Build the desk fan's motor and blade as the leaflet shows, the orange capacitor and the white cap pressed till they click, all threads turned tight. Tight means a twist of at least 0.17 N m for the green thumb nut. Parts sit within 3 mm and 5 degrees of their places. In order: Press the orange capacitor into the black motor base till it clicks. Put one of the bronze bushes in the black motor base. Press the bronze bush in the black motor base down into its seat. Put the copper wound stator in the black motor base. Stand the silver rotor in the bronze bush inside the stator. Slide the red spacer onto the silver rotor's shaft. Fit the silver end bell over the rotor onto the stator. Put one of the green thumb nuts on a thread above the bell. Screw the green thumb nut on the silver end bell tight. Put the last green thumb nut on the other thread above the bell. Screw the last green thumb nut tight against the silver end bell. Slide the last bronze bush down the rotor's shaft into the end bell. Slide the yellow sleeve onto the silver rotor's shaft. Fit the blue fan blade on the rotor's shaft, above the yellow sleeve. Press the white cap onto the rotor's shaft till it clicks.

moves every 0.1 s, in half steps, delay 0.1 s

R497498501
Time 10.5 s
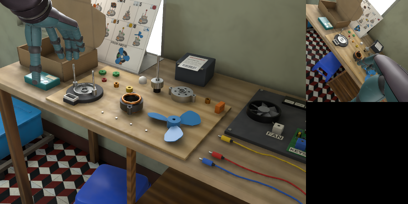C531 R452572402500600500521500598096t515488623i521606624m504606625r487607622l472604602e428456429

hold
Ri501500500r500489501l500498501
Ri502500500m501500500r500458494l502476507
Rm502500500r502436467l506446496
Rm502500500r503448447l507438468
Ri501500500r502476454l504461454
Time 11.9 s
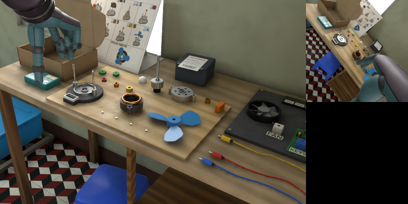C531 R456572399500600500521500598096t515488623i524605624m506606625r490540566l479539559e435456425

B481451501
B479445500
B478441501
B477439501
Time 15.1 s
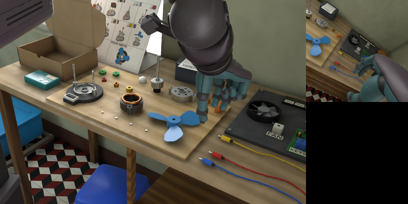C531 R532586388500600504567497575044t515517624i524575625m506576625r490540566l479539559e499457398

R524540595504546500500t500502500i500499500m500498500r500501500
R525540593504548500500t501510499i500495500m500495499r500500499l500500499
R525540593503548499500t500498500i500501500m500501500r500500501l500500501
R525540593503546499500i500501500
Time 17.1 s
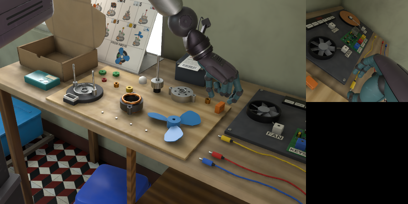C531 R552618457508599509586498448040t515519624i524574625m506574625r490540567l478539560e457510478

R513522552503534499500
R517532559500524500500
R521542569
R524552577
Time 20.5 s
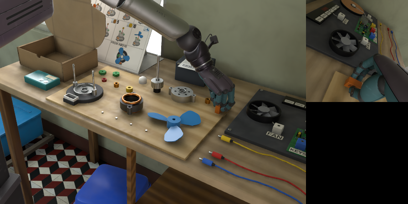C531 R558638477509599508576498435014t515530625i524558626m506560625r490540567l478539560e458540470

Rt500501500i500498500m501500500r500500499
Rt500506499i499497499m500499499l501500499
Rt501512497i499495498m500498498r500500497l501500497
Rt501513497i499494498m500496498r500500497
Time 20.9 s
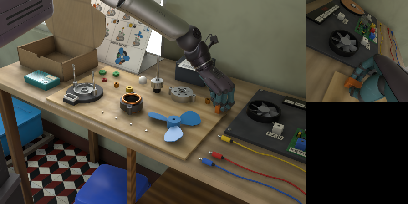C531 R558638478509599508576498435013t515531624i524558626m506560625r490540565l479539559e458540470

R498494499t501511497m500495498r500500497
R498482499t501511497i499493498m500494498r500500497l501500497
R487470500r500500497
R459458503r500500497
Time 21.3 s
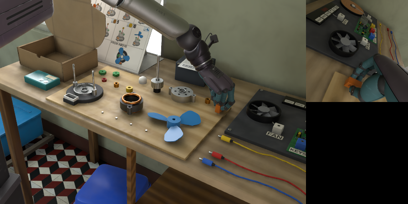C531 R557635478509599508576498435012t515532624i524558626m507559625r490540561l479539555e457538471

R432452504r500500497l500500498
R413454506
R412462503500496500500t502512497r500501497l500500498
R423472504500484500500
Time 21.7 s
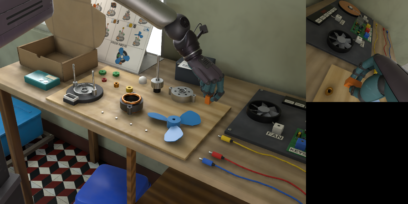C531 R543628479509599508577498436012t515532624i524558626m507559625r490540558l479539553e444529478

R435476503500472500500
R440478501500462500500m499495498r499501499l500501499
R438480500500458500500
R434480500500456500500
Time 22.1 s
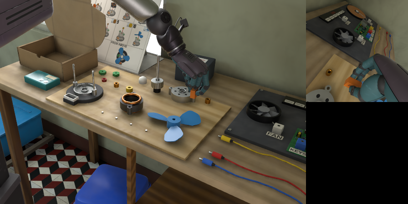C531 R534625479508599510587498451012t515532625i524558626m506559625r490541557l479540552e436519482

R428478502500454500500r500501499l500501499
R423476504500454500500
R417476503500454500500
R410474504500454500500r500502499l500501500
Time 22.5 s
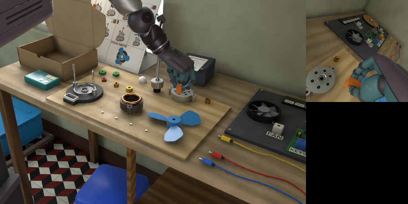C531 R520621480505599512598498480012t515532625i524558626m506559625r490542556l478541551e438501483

R403474505500454500500
R396472509499454502500
R390472508499454502500
R388470508501454503500
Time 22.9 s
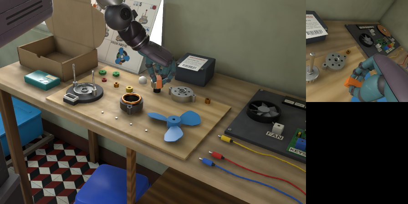C531 R502616482501599512600498507012t515532625i524558626m506559625r490543556l478542551e438488482

R387470507502454501500
R389472506502454501500
R395476504500454500500
R403478505500454500500
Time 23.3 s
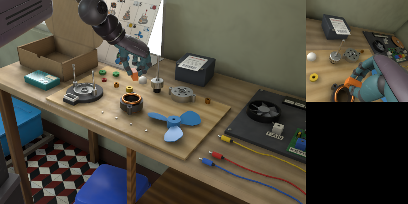C531 R485612483499599512595498530012t515532625i524558626m506559625r490543556l478542551e432480481

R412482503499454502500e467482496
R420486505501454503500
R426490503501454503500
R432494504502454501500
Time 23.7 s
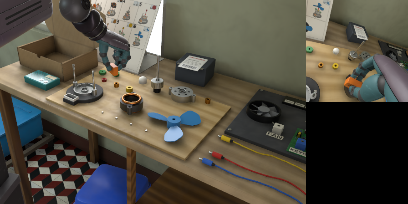C531 R471609484495599511584498555012t515532625i524558626m506559625r490543556l478542551e427478480

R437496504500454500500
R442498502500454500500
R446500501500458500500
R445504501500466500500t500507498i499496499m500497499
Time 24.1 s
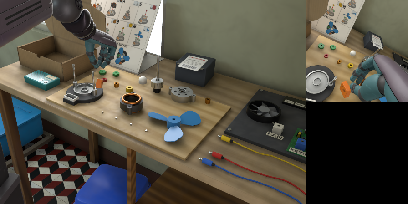C531 R460609485493599509566498575000t517541622i523552624m506555623r490543556l478542551e424478480

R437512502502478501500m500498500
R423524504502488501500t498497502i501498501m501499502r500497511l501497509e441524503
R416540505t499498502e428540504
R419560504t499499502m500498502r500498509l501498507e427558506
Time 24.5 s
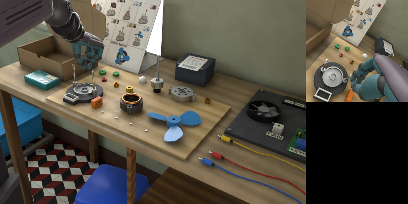C531 R448613486492599509558498581000t515540624i524551625m507553625r490540563l479539558e416482481

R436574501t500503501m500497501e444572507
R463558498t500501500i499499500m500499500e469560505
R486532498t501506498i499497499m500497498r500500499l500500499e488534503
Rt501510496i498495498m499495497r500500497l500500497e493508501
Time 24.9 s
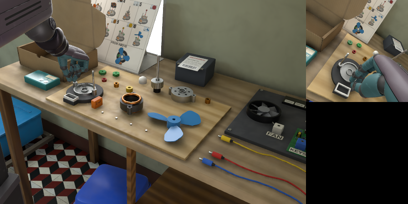C531 R440623486492599509558498581000t515541624i524550625m507551625r490540566l479539559e409492481

Rt501511496i499494498l501500497
Rt500503499i499498499m500498499r500500497
Rm500499500r500500498l501500498
R503490499t500499500i500502500m500502500
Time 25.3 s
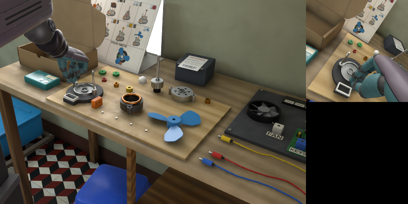C531 R439623486492599509558498581000t515542624i523550625m506551625r490540562l479539556e408492481

R504476497t500489501i502512501m500512501r500500501l500500501
R511462494500502500500t500480500i501518500m500518500r500500502
R521452492500504500500t500479500i500519500m500521500
R525458489500516500500t500486500i499515500m500514500r500500502l500500502
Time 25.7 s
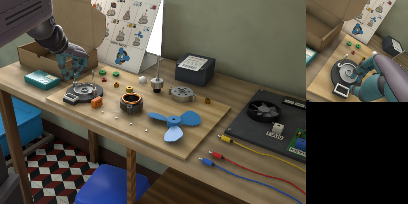C531 R441617486492599509559498580032t515523624i524569625m506570625r490540564l479539557e409487481

R521472492497530501500r500500502
R514486493496540500500l500500502
R511494496496546500500
R511496496496548500500
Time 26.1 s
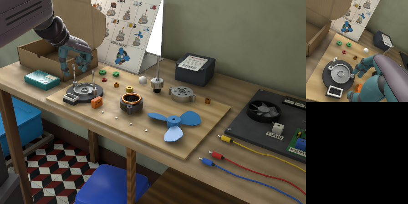C531 R444614485493599509574499568040t515519625i524574626m506574625r490540566l479539559e408481479

R511496496496548500500
R513498495496548500500
R516498494496548498500
R519500493496548498500
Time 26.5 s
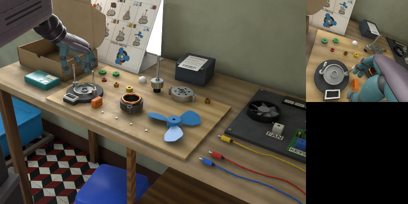C531 R446614484496600508590500544040t515519625i524574626m506574625r490540566l479539559e402479477

R519500491496548498500
R519500491496546500500e431516479
R519500493496546500500e437518479
R520502496497546501500e486504496
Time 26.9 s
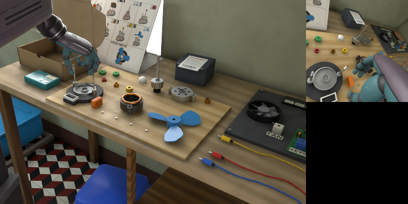C531 R450614483499600506599500514040t515519625i524574626m506574625r490540566l479539559e393480474

R520502496497546501500e549488514
R521504492496548500500
R522502490496548500500
R518504491496550500500
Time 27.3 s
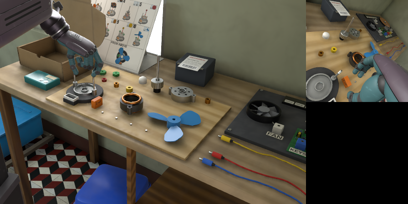C531 R453615483500600504599501487040t515519625i524574626m506574625r490540566l479539559e404478477

R515504492496548500500
R514506493496548500500
R514508493496548500500
R513508495496548500500
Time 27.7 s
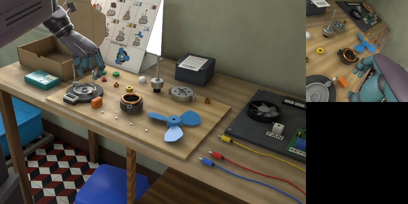C531 R455616482501600502591500459040t515519625i524574626m506574625r490540566l479539559e420477480

R513508495496548500500
R515516496496542500500
R519526493497532501500
R519548493497520501500e527552513
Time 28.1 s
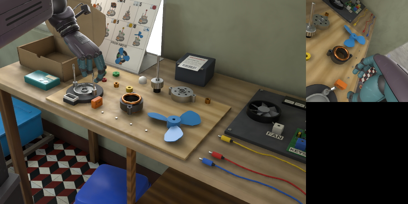C531 R457619481501600499580498440040t515519625i524574626m506574625r490540566l479539559e430481481

R519572493500510500500e515572516
R514578493e504578515
R509566495e499566511
R504542497
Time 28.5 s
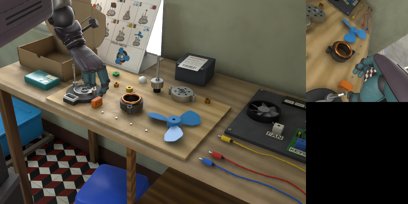C531 R460630481501600499578498437040t515519625i524574626m506574625r490540566l479539559e432492483

hold
R501508498
hold
hold
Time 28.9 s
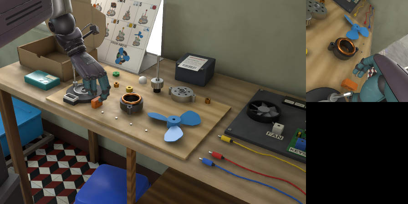C531 R460633480501600499578498437040t515519625i524574626m506574625r490540566l479539559e432495483

hold
R501498498
hold
R502498496
hold
R504500497
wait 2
R501498498
hold
R501500498t500507500i500494500m500495500
R499510497
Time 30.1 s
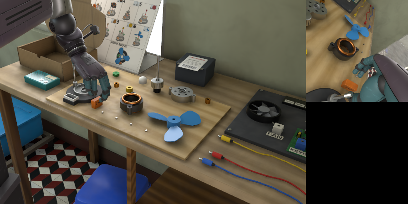C531 R460633480501600499578498437040t515519625i524574626m506574625r490540566l479539559e432495483

R499520497500498500500i500494500m500495500
R499526497t500505500i500494500m500495500
R499522497500498500500t500505500i500494500m500495500
R501514498t500505500i500494500m500495500
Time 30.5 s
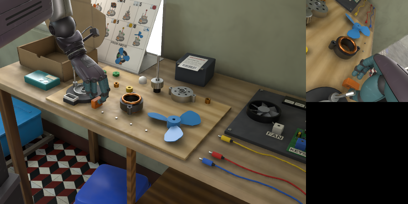C531 R460637480501600499578498438023t515528625i524565626m506566625r490540566l479539559e432499484

R501506498t500505500i500494500m500495500
Rt500505500i500494500m500495500
Rt500505500i500493500m500495500
Rt500500499i500498500m500495500
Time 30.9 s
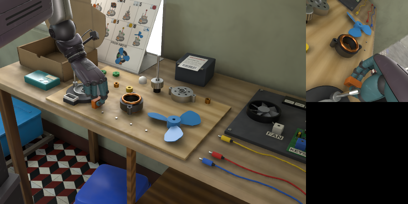C531 R460638480501600499578498438014t515532625i524559626m506561626r490540566l479539559e432500484

Rt500504499i499496499m500499500
Rt501511497i499494498m500497498r500500499l500500499
Rt502517495i498493497m500496497r500500497l501500497
Rt502517495i498492497m500494497
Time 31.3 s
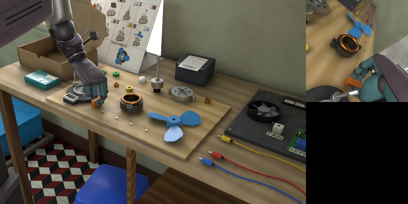C531 R460638480501600499578498438012t515533625i524558626m506560625r490540565l479539558e432500484

Ri498491497m499493497r500500497
Rr500500497l501500498
Rl500500498
R501490498r500500497l500500498
R501478498r500500497l500500498
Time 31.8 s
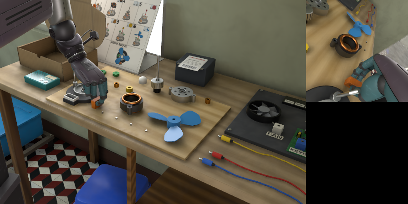C531 R460638480501600499578498438011t515533625i524558626m506560625r491540561l479539555e432499484

R496456500
R488434503r500501498l500501498
R481432502500492500500e479436493
R481448502500480500500e463450494
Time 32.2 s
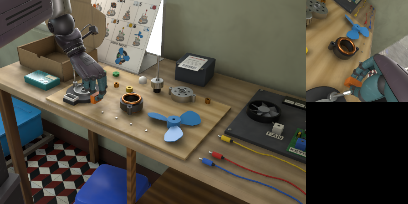C531 R459630481501600499578498438011t515533625i524558626m506560625r491540558l479540553e431491483

R484468501500468500500r499501499l500501499
R486480502500460500500
R488484503500456500500
R487486500500452500500r500501499l500501499
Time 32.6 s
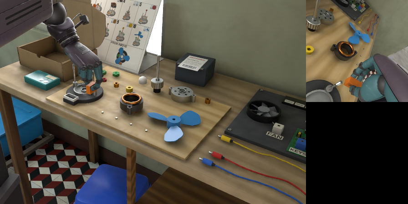C531 R456624482502600499588498453011t515533625i524558626m506560625r490541557l478541552e422486482

R487486500500452500500
R484484501500452500500
R483484503500452500500e411496483
R481486502500452500500
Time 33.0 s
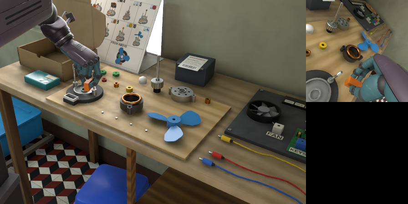C531 R453622482502600500599498484011t515533625i524558626m506560625r490542556l478542551e410484480

R479486501500452500500
R479486503500454500500
R479486503501452498500
R479486503501452498500
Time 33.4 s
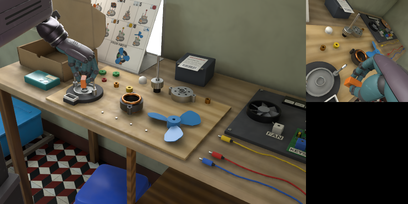C531 R449620483502600500599498512011t515533625i524558626m506560625r490542556l478542551e391486475

R479486501500452500500e446508475
R481488502500454500500
R483490503502454501500
R483494503502452501500
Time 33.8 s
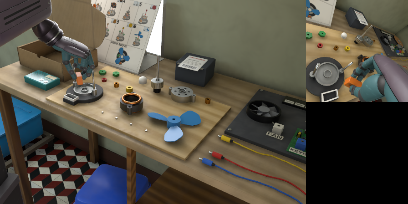C531 R446618484503600500594498535011t515533625i524558626m506560625r490542556l478542551e387486473

R483496503501452503500
R483496503501452503500
R486498502499452502500
R488500501500452500500
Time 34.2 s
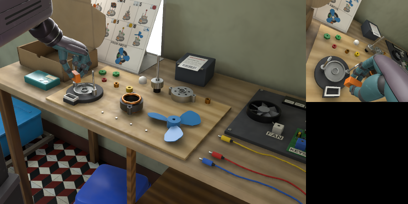C531 R443617485502600501578498563011t515533625i524558626m506560625r490542556l478542551e395484476

R487510500500458500500
R479522501502468501500
R479540503502480501500
R483562503
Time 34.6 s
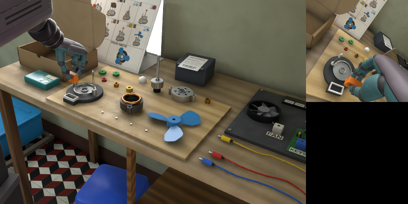C531 R440619485501600501564498577011t515533625i524558626m506560625r490542556l478542551e397488478

R490566502
R496556500
R498534499
hold
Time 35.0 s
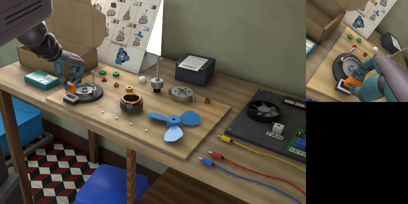C531 R438630486501600502562498578011t515533625i524558626m506560625r490542556l478542551e396498479

R502504496
hold
hold
R503504499499498497500
R502510501500496496500
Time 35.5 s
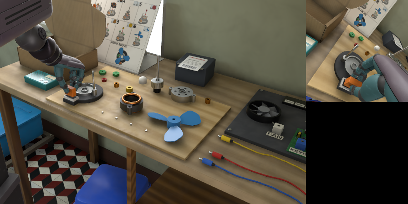C531 R438631486502600502562497579011t515533625i524558626m506560625r490542556l478542551e396499479

R500512500
R501510498
R502506496
hold
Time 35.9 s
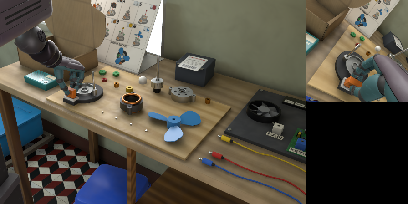C531 R438633486503600502561497579011t515533625i524558626m506560625r490542556l478542551e395501478

hold
Rt502521493i498488495m500492497r500501500
Rt504534484i496481491m500485493r500501501l501500501
Rt507546473i495474487m499479489
R501502498t507547472i495474487m499479488
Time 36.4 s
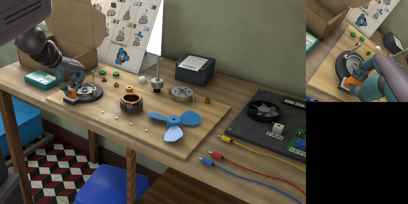C531 R438633486503600502561497579010t514534624i522558626m507559625r490543557l479542552e395501478

R501508498r500500499
R502514496l500500499
R502522496
R503528495
